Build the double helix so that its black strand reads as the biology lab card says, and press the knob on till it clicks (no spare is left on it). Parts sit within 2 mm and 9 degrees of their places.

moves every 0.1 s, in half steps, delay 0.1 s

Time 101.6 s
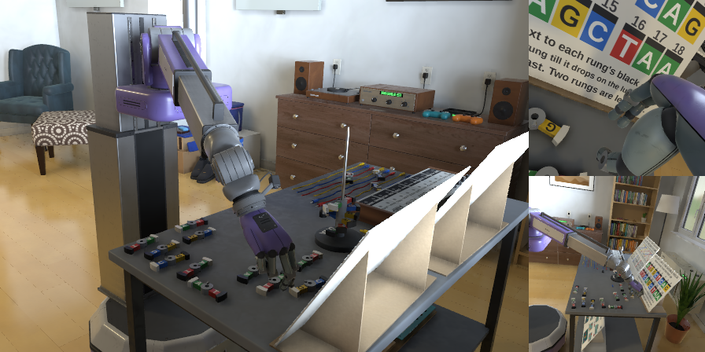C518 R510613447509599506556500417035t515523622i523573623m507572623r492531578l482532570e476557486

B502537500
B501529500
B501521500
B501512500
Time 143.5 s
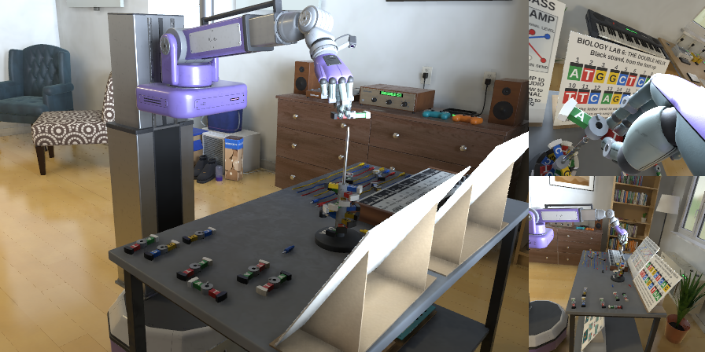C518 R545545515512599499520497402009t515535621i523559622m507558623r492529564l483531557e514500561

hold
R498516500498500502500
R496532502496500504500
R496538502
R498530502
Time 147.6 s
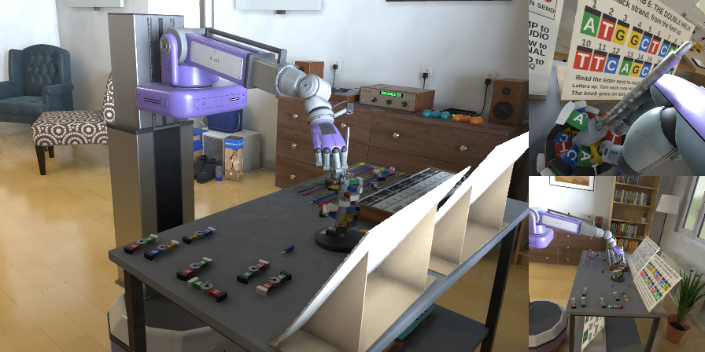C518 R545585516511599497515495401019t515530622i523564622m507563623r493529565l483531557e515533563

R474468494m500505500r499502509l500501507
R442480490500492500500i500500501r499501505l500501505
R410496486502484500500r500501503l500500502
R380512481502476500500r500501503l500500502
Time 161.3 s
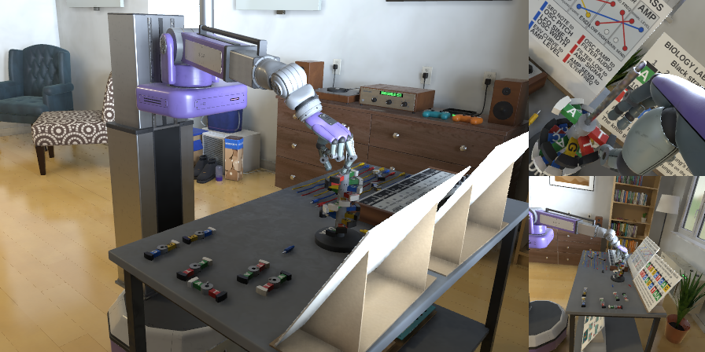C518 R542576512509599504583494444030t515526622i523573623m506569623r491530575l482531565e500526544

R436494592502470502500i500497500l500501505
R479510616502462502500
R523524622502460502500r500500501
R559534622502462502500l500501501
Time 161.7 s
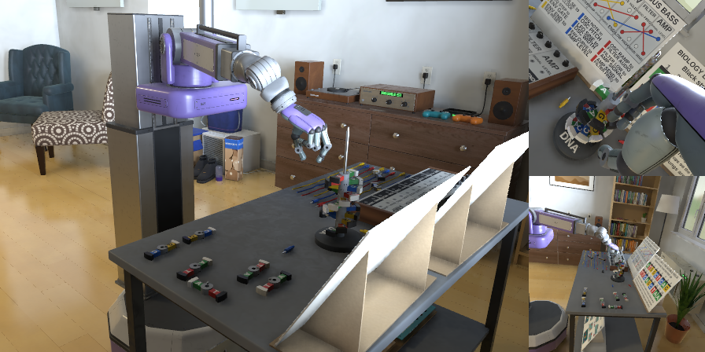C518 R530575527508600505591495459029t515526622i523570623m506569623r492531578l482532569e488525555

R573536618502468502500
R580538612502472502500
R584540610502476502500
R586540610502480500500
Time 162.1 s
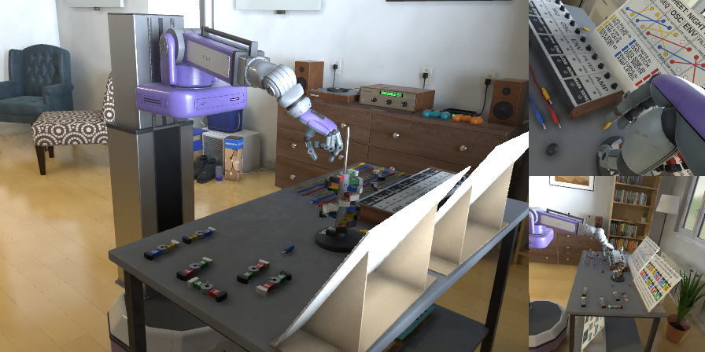C518 R543582550505600507598496480029t515526622i523569623m506569623r492531579l482532570e498530568

R586540610502482500500
R586540610502484500500
R586540608502486500500
R584542610502490500500
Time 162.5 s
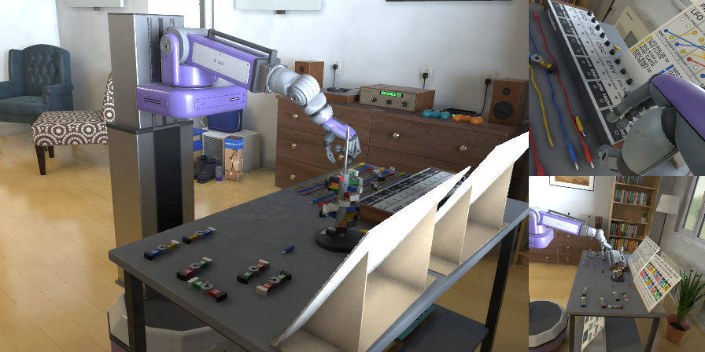C518 R559590571503600508600498493029t515526622i523569623m506569623r492531579l482532570e511536582

R582542610502492500500
R580542612502494500500
R579540614502494498500
R577540614
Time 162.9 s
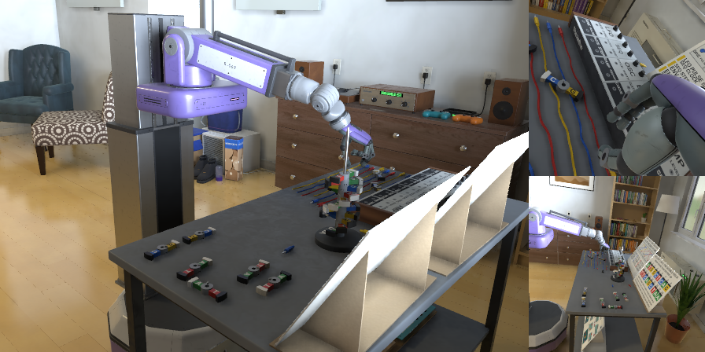C518 R575598593501600509600499499029t515526622i523569623m506569623r492531579l482532570e525542597

R575540614502498500500
R575542616
R573542620
R569540620
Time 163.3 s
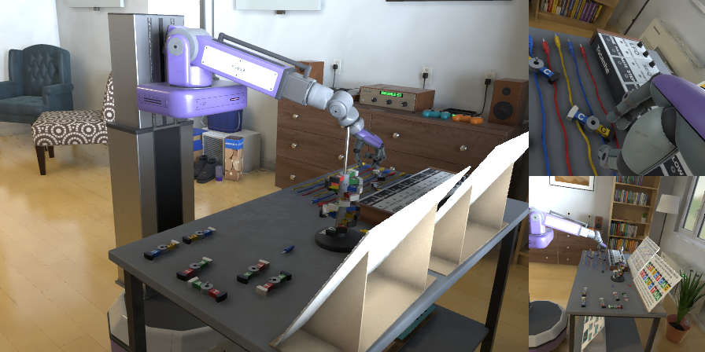C518 R589606615500600510600500500029t515526622i523569623m506569623r492531579l482532570e539549614

R565538620502502498500
R560536608
R550532594500502500500
R538524572
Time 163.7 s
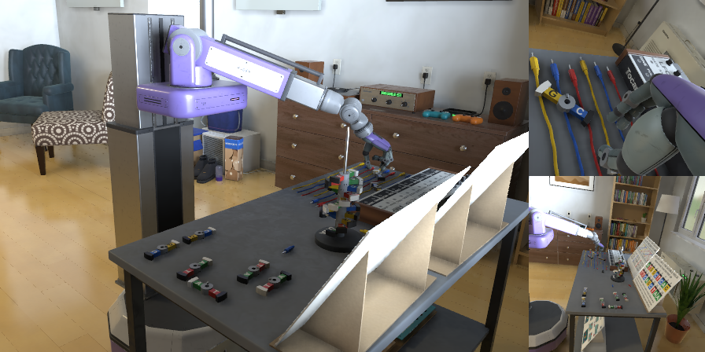C518 R602614637500599510600500499029t515526622i523569623m506569623r492531579l482532570e551556632

R526516550
R512506526
hold
hold
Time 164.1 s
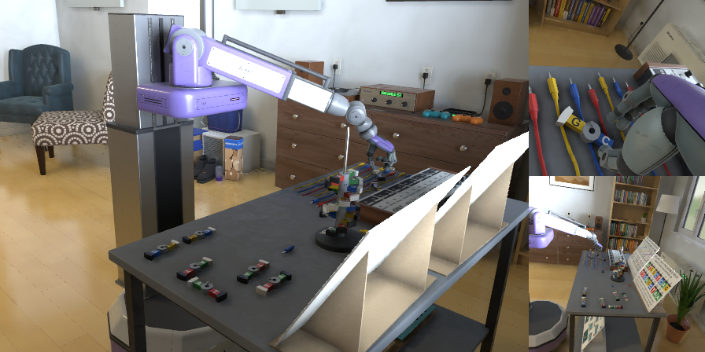C518 R608617648500600510600500499029t515526622i523569623m506569623r492531579l482532570e556559641

hold
R500520494502500500500t500502500m500498500
R500540492t500506500i500496500m500495500
R500542494m500495500
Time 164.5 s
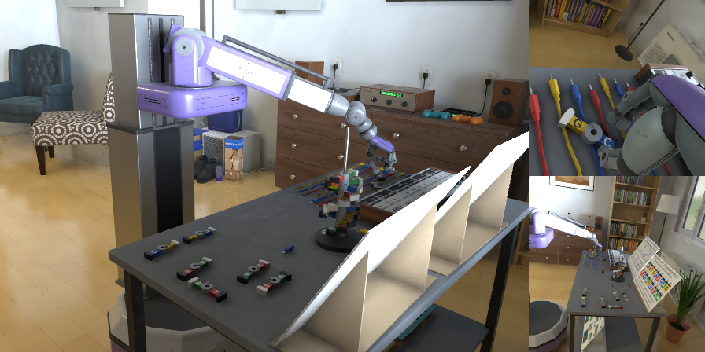C518 R608618649500599510600500499028t515526622i523569623m506569623r492531579l482532570e556560641

R498526498t500505500i500496500m500495500
Rt500505500i500496500m500495500
Rt500505500i500496500m500495500
Rt500505500i500495499m500495500
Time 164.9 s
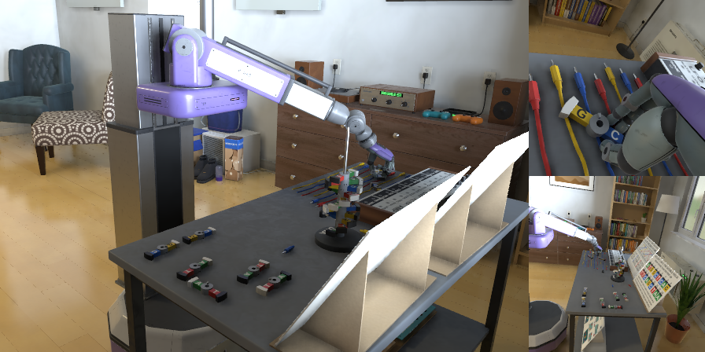C518 R608625648500599511600500499016t515533622i524564623m506563623r492531579l482532570e557565640

Rt500500499i500495499m500495500
Rt500503498i500499500m500498499
Rt501511496i499498500m499495498r500499497l500500499
Rt502519493i499495499m499493496r500499496l501499496
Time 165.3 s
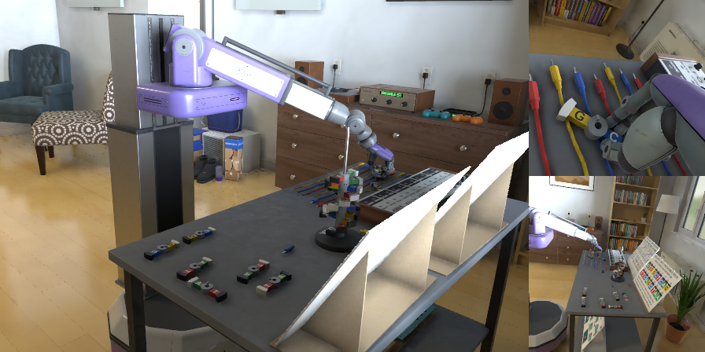C518 R608625648500599510600500499011t515533622i524561622m507559623r492531579l482532570e557565640

Rt502519493i499492498m499491496r500499496
Ri499492498r500499496l502499496
Rm499490496r500499496l501500496
Rr500499496l501500496
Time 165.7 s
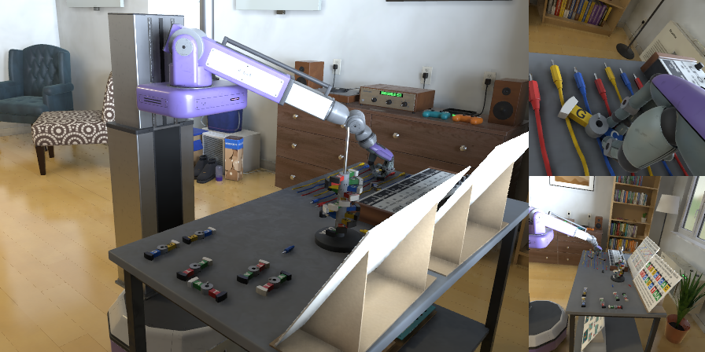C518 R608625648500599511600500499008t515537622i523560622m506560623r492530574l483531565e557565641

Rr500499496l501499496
Rr500499496l501500496
R500496498r500499496l500500497
R500492498r500499496l500500498
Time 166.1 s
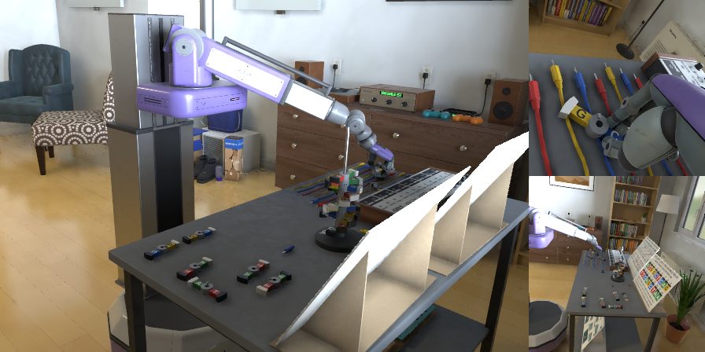C518 R608625648500599511600500499008t515537622i523560622m506559623r492529569l484531559e557565641

R500478498
R498462500r500500497l500500499
R490448484
R478442452500502500500
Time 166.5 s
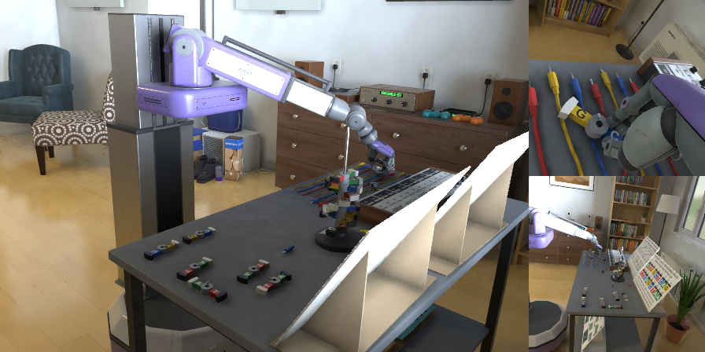C518 R608620648500599510600500499008t515537622i523561622m506559623r492528566l483531557e557562640

R466434420
R458428398500502498500r500501498
R452422388500502498500
R451422384
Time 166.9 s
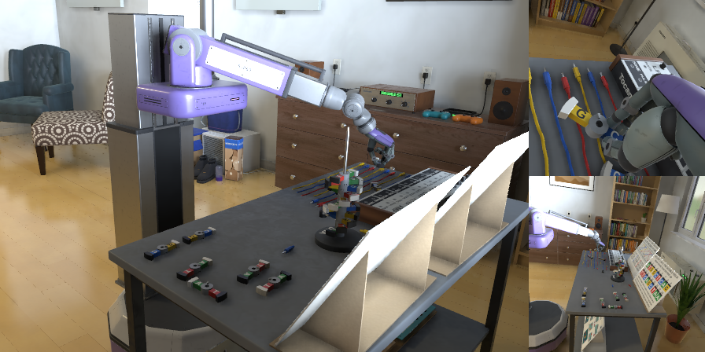C518 R602607632501599511600499498008t515537622i523561622m506559623r492528565l483531557e551552630

R451424384500502500500
R453422384
R453422384500502500500
R453422384500502500500
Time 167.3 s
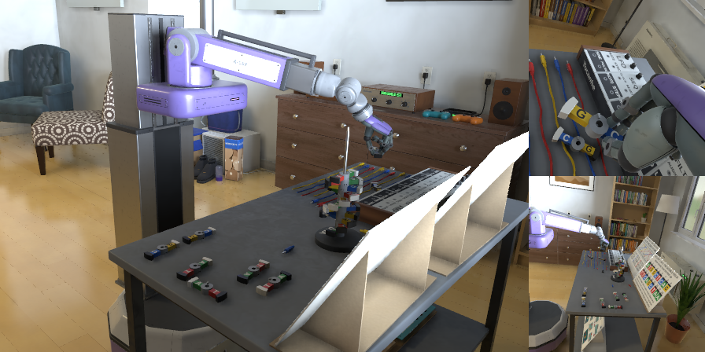C518 R593592609502599511600499497008t515537622i523561622m505559623r492529565l483531557e542540612

R453422384
R453422384500502500500t501517493m500490495r499500498
R453420382
R453420384500502500500
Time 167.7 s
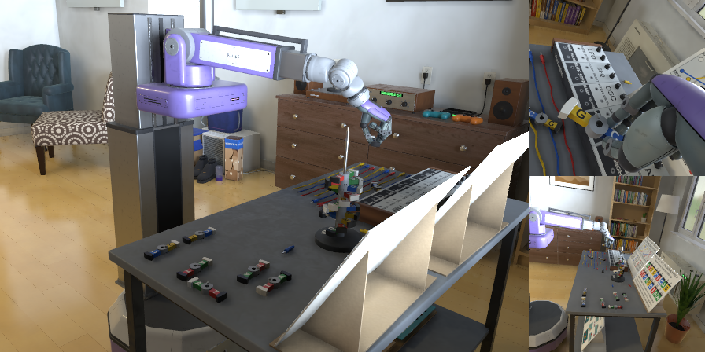C518 R584577587502599511600498495008t515537622i523560622m506559623r492529564l483531557e534527594

R453422384
R451422384498502500500
R451424384498504500500
R449426380
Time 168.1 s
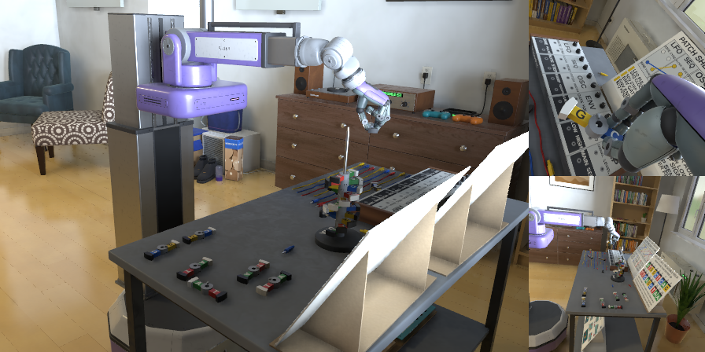C518 R575562564503599511600498494008t515537622i523560622m506559623r492529564l483531557e527515575

R449432380500502500500
R447436378500502500500
R443444376500502500500
R439456376500504500500
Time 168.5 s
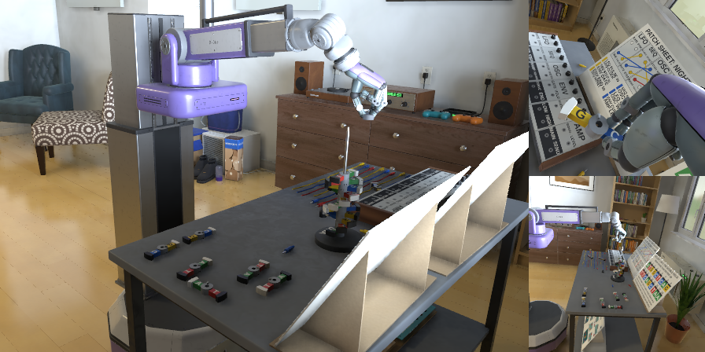C518 R565549540504599511600497493008t515537622i523560622m506559623r492529564l483531557e520504555

R439472382
R440488394
R450498416500502500500
R464504442
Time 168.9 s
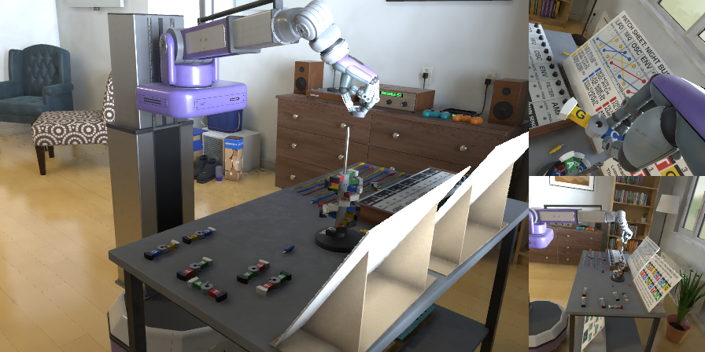C518 R554544518504599511600497491008t515537622i523560622m506559623r492529564l483531557e512499534

R478504466
R490502486498502500500
hold
hold
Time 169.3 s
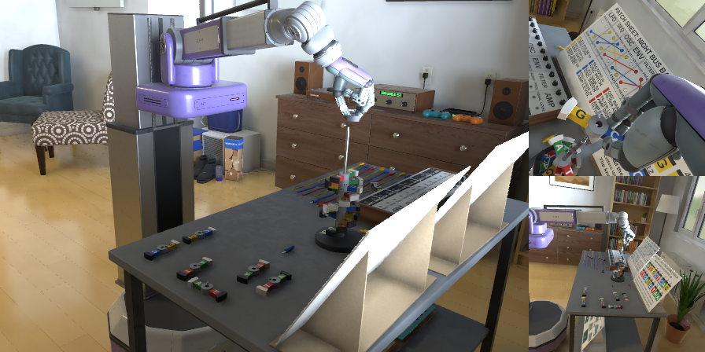C518 R550545511504599511599497490008t515537622i523560622m506559623r492529564l483531557e508499527

hold
R494504502502500498500
R490510502
R490520502502500498500
R494526502t501516493
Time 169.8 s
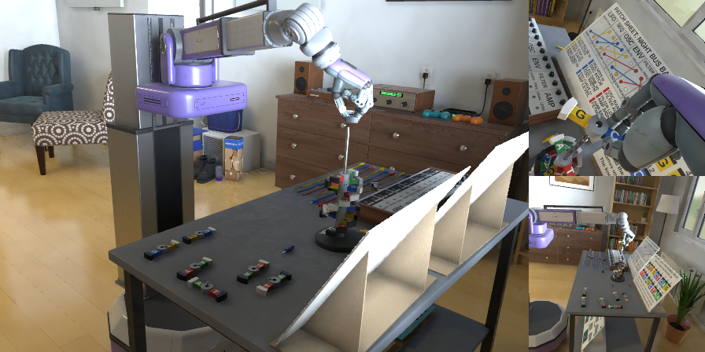C518 R550546511505599512599496490008t515537622i523560622m506559623r492529564l483531557e507501527

R498528500
R498526500
R498520500
R498512502
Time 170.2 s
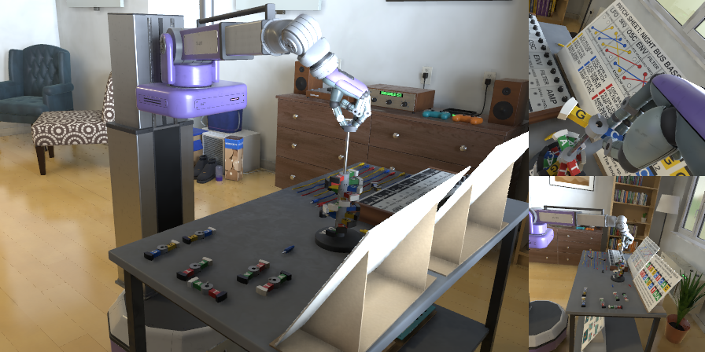C518 R549552511506599512599496490008t515537622i523560622m506559623r492529564l483531557e506505526

R500504502
R500502502
R498502502
R498502502
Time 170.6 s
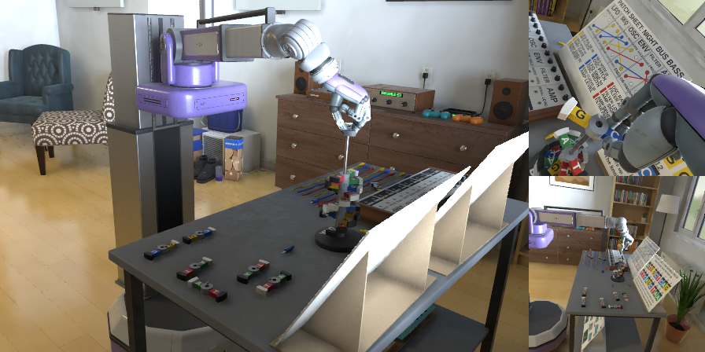C518 R549554512506599512599496490008t515537622i523560622m506559623r492529564l483531557e506507527

R498502502
R498502502
hold
hold
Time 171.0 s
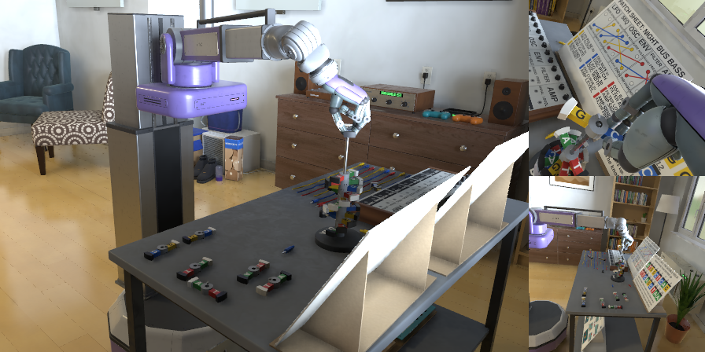C518 R549554512506599512599496490008t515537622i523560622m506559623r492529564l483531557e506508527

hold
R498518500
R498542500
R500566500
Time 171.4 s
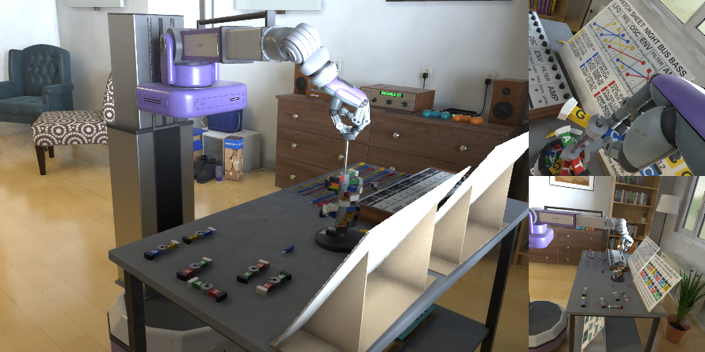C518 R549557512505599512599496490008t515537622i523560622m506559623r492529564l483531557e506509527

R500578500
R500580502t500516494
R498572502
R498552502
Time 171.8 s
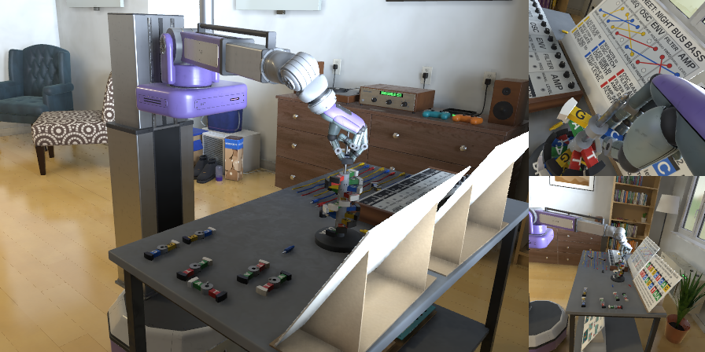C518 R549572512505599512599496490008t514536622i523560622m506559623r492529564l483531557e506521527

R498534500
R498520500
R498510500
hold
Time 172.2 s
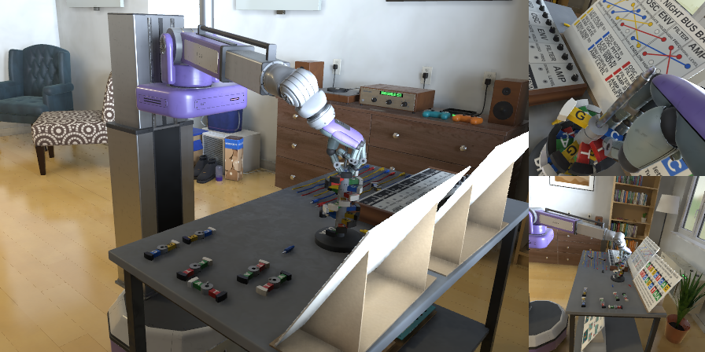C518 R549579512506599512599496490008t514536622i523560622m506559623r492529564l483531557e506528527

hold
R498498502500506500500t501512496i500495499m500492497r500500499
R496498502500510500500t500504499i500498500m500497499
R496498502500508500500t500499500i500501500m500501500r499500500
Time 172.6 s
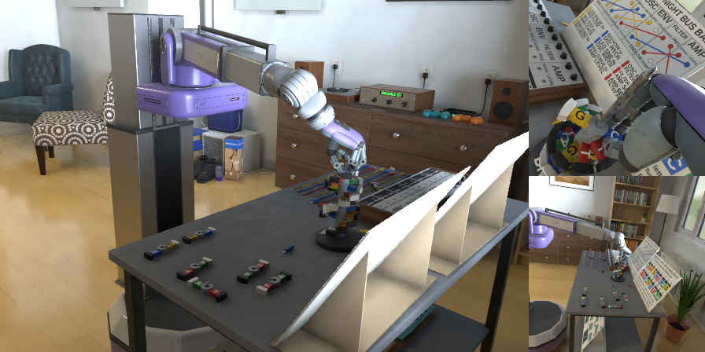C518 R549579512506599512599496487009t514536622i523560622m507560623r492529564l483531557e506529527

Rr499500500
R498496500i500501500r500500499
Rt500499499i500501500m500501499r500500499
R498488500t500497500i500503500m500503500
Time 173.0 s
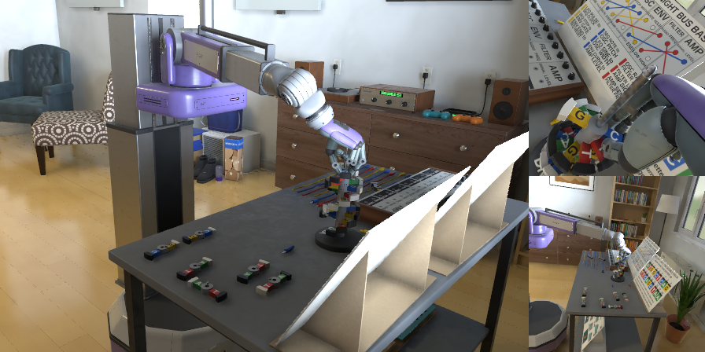C518 R549579512506599512599496485012t514534622i523561623m507561623r492528565l483531557e506529528

R498480498t500492500i500508500m499507500r500500503l500500503
R498472490t501492500i500509500m500508500l500500505
R492470478500502500500i500505500m500505500r500502508l500501509
R474478452500512500500r500502507l500501506
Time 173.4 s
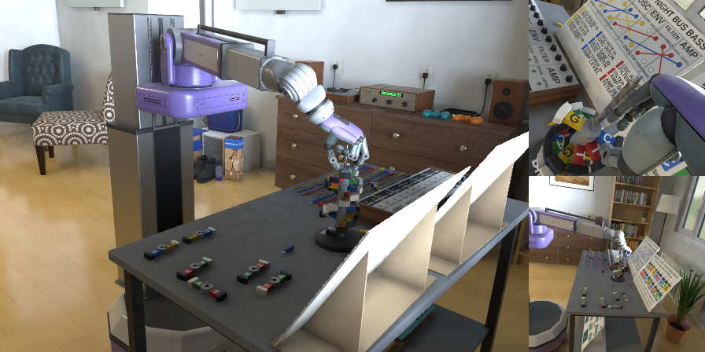C518 R549575510506599512599496485027t514527622i523570623m506569623r492528568l482531560e506526527

R454494426500520500500r500501505l500500503
R434522408500526502500r499501503l500500505
R420550404498528502500i501500500r499501504l500501506
R414570408498528502500
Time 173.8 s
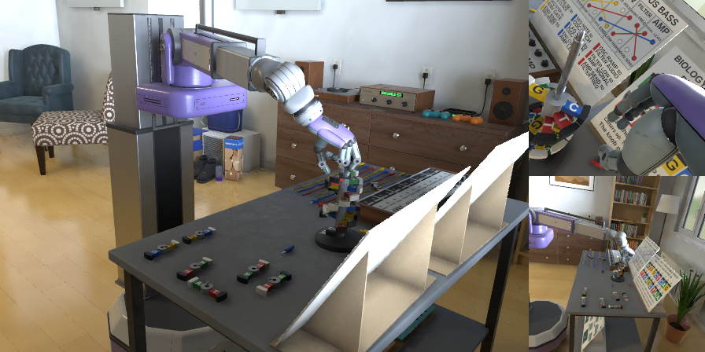C518 R540576495507599511596497471029t515526622i523570623m506570623r491530576l482531567e500525519

R414582416498526502500l500501502
R416590420498526504500l500501501
R416592424498524504500
R416594426500524504500
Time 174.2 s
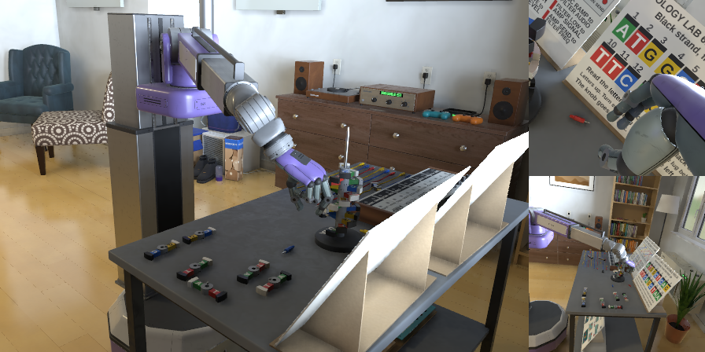C518 R524593478507599510589498455029t515526622i524570623m506570623r491531579l482532570e487538507

R418596426500524504500
R426586434498522504500
R436574444498520502500
R454556460498516502500
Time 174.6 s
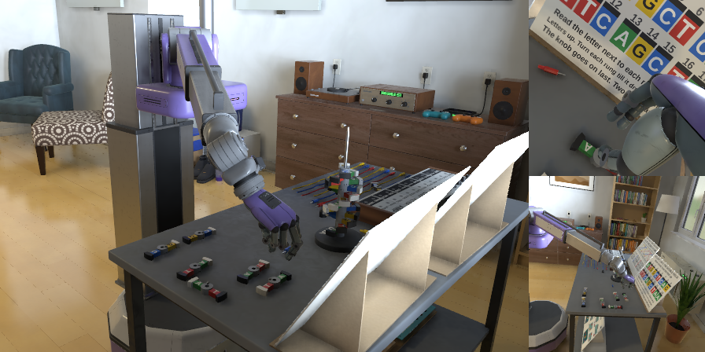C518 R508610464507599509581500442029t515526622i524570623m506570623r491531579l482532570e476553497

R470538474498510502500
R484520488498506502500
hold
hold
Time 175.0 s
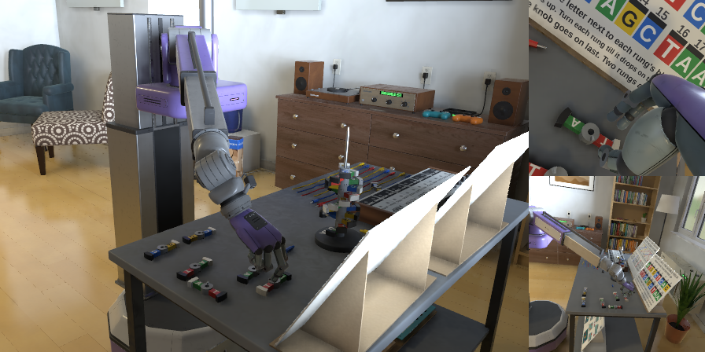C518 R503618459507599508577500437029t515526622i524570623m506570623r491531579l482532570e471561493

hold
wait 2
R502496502
hold
hold
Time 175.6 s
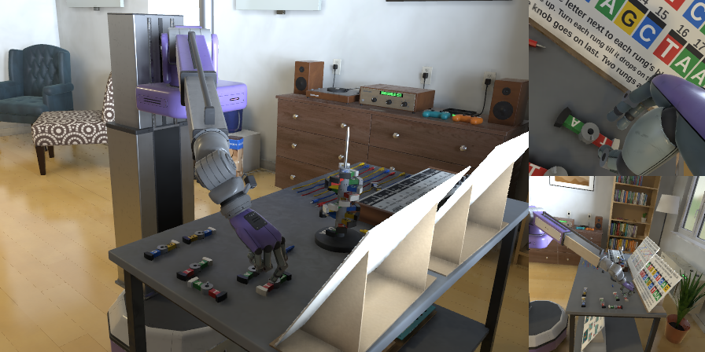C518 R503617459507599508577500437029t515526622i524570623m506570623r491531579l482532570e471561494

hold
R500520502t500503500i500498500m500497500
R500540502t500504500i500496500m500495500
R500542502m500495500
R498528502t500503500i500496500m500495500
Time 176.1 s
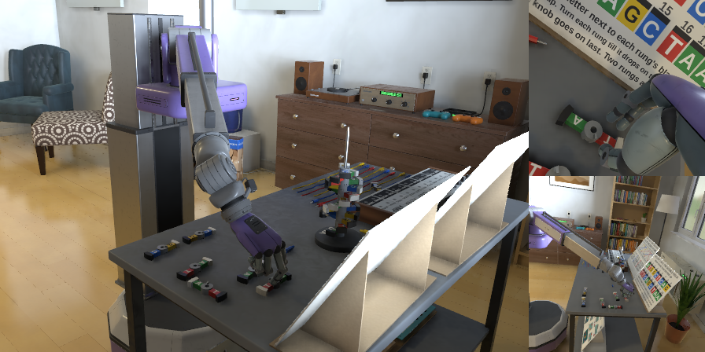C518 R503621459507599508577500437024t515528622i524568623m506567623r491531579l482532570e471564494

Rt500503500i500496500m500495500
Rt500503500i500496500m500495500
Rt500503500i500496499m500495500
Rt500504500i500496499m500495500
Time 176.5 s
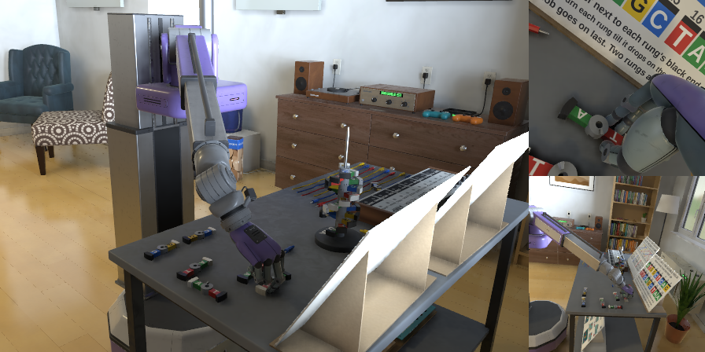C518 R503625459507599508577500437015t515531622i524563623m506561623r491531579l482532570e471567493

Rm500495500
Rt500501500i499503501m500499500
Rt501508497i499500500m500496498r500500498l501500499
Rt501515494i499496499m499493496r501499496l501499496
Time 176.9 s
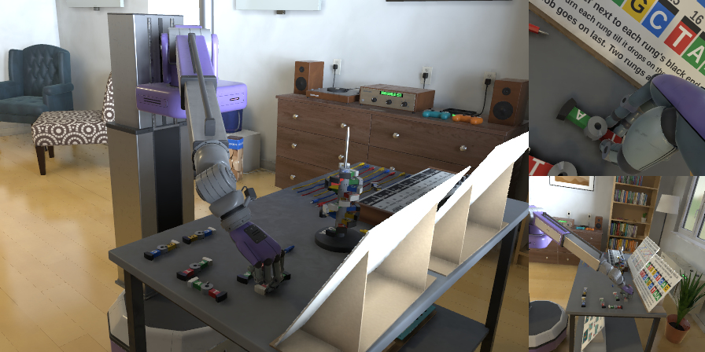C518 R503624459507599508577500437012t515532622i524561622m506558624r491531579l482532570e471567494

Rt502517493i499493498m499491495l502499496
Rt501515494m499490495r500499496l502499496
Rt501516494i499493498m499489495r500499496l501499496
Rr500499496l501499496
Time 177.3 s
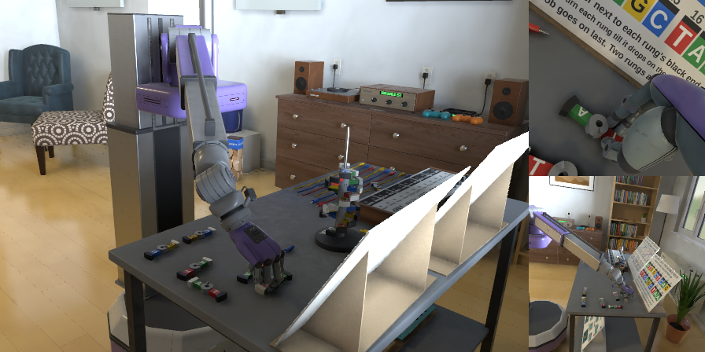C518 R503625459507599508577500437009t516535621i523561622m506557623r492530575l483531566e471567494

Rr500499496l501499496
R500496500t501513495i500496499m500491496r500499496l501500496
R500490500r500499496
R500478502r500499496
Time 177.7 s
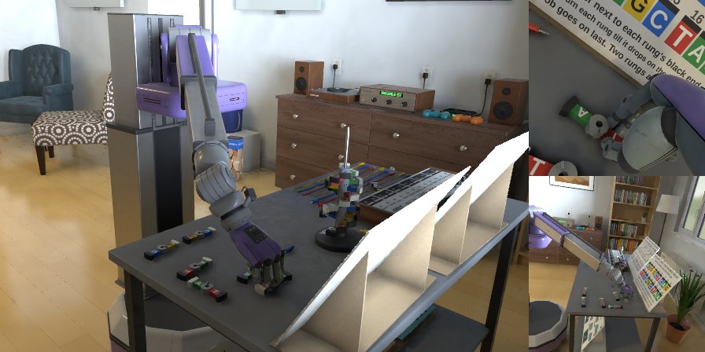C518 R503625459507599508577500437009t516535621i523560622m506557623r492529570l484530560e471567494

R500462502r500499496l500500498
R506446512500510500500
R516434532500528500500
R526422554500546500500t500513495r500500497l500501500
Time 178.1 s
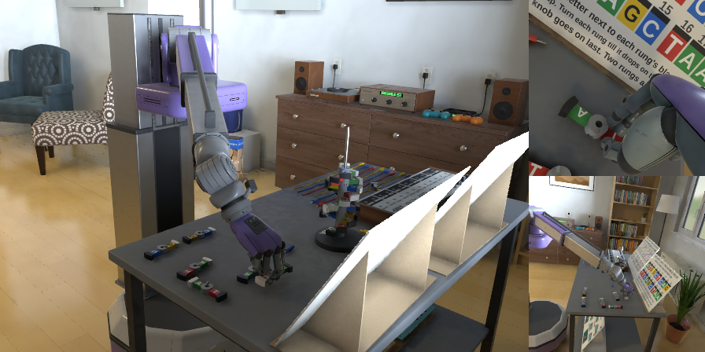C518 R504618460507599508576500435009t516535621i523560622m506557623r492528566l484530557e472562495

R534410568500558498500t500515495i499494499m499490496
R540404574500562498500t501516494m499489495r500501498
R542400576498562500500r500501498
R542400578498562500500
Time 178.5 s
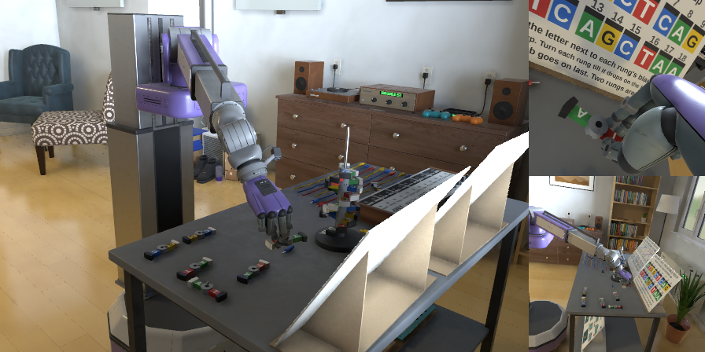C518 R510602471510599505549500413009t515535621i523560622m506557623r492528565l483531556e481547515

R542400578498562500500
R542400578500562500500
R542400578500560500500
R542400578500560500500
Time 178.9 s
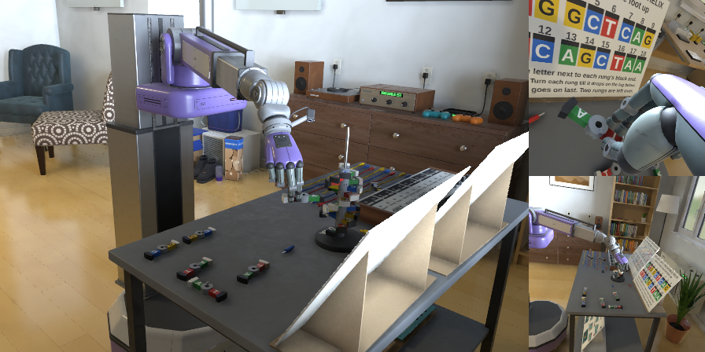C518 R518583486511599500509498400008t515535621i523559622m506557623r492529564l483531556e495531536

R544400578500562502500
R546404578500564502500
R550406576500564502500
R554412576500566502500
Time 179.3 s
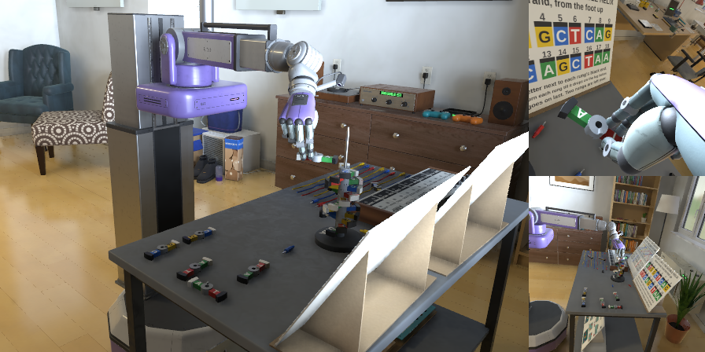C518 R526564501510599494468498405008t515535621i523559622m506557623r492529564l483531556e511515552

R562422572502566502500
R566438566502564502500
R568454556502560502500
R560472542502550502500
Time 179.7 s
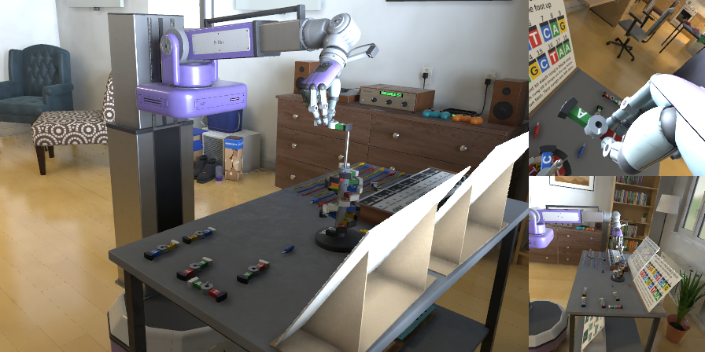C518 R537548516507599489431497428008t515535621i523559622m506557623r492529564l483531556e532503561

R548488528502536500500
R530496516502522500500
hold
Rt499510497i500499500m500491496
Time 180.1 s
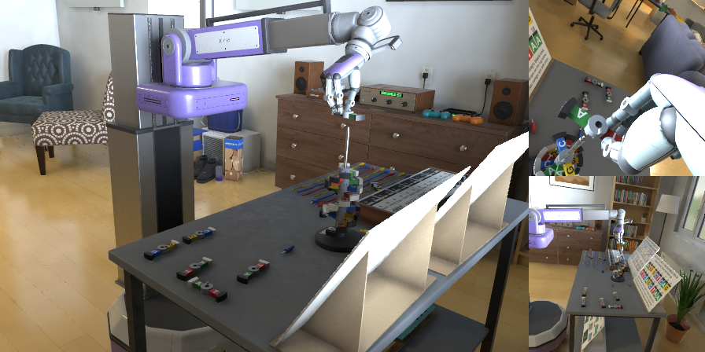C518 R547545522503599487414496449008t515535621i523559622m506557623r492529564l483531556e547499561

hold
R498498502502500500500
Rt500511496
hold
